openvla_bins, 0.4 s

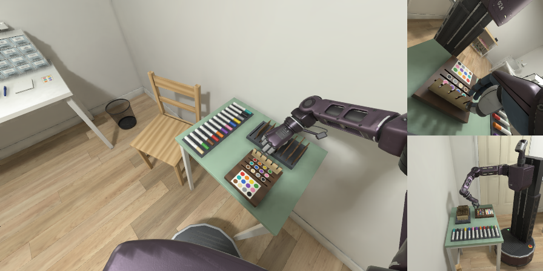R 247 59 559, -14 55 82, -83 39 -40, 13, tips 13 27 105, 20 52 106, 6 51 105, -8 34 55, -18 33 50. Base. Camera 573, 0 -61 -79

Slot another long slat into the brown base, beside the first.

150 100 145 128 184 203 33 128 129 128 128 127 128 128 127 128 128 128 128 128 128 128 128 128 128
